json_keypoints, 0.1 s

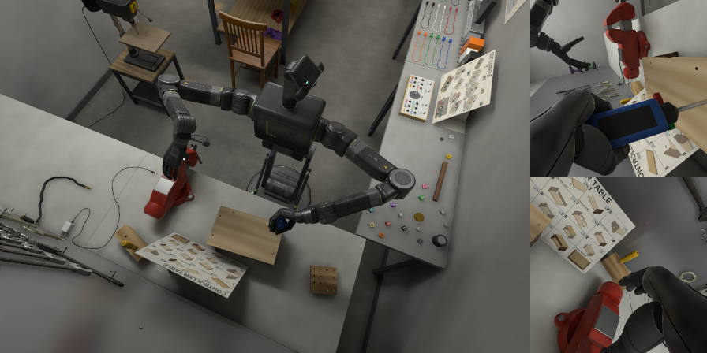R 400 -329 333, 0 -17 -99, 100 0 0, 96, tips 15 -12 123, 21 105 124, 4 106 125, -13 107 121, -28 104 102. L 474 150 301, 80 -30 -52, 34 94 -2, 6, tips 14 -33 122, 20 -62 123, 5 -47 122, -13 -54 121, -28 -56 109. Base. Camera 710 220 1380, -37 -17 -91, -41 91 -1
{"right": {"points": [399.3, -308.2, 451.3, 341.6, -328.9, 333.0, 457.6, -328.8, 333.2], "thumb": [15.2, -12.0, 122.9], "index": [21.0, 105.4, 124.3], "middle": [3.8, 106.0, 125.0], "ring": [-12.9, 107.1, 121.5], "little": [-27.6, 103.9, 102.5]}, "left": {"points": [378.4, 185.9, 363.2, 478.7, 161.9, 300.5, 469.8, 137.5, 300.9], "thumb": [13.5, -33.3, 122.5], "index": [19.7, -62.0, 123.4], "middle": [5.1, -46.6, 121.9], "ring": [-13.0, -54.3, 120.9], "little": [-28.0, -56.3, 109.3]}, "base": [0.0, 0.0, 0.000]}

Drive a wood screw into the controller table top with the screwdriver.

{"right": {"points": [400.2, -308.0, 451.1, 342.4, -328.7, 332.9, 458.0, -328.6, 332.9], "thumb": [15.5, -12.3, 123.3], "index": [21.1, 105.6, 124.3], "middle": [3.9, 106.2, 125.0], "ring": [-12.8, 106.7, 121.8], "little": [-27.7, 104.9, 102.2]}, "left": {"points": [377.4, 185.9, 350.5, 475.5, 157.4, 286.8, 468.3, 138.8, 287.1], "thumb": [20.3, -69.3, 104.5], "index": [20.1, -43.6, 117.1], "middle": [5.1, -42.0, 119.8], "ring": [-12.6, -50.7, 119.7], "little": [-27.9, -56.3, 109.3]}, "base": [-0.2, 0.1, 0.000]}
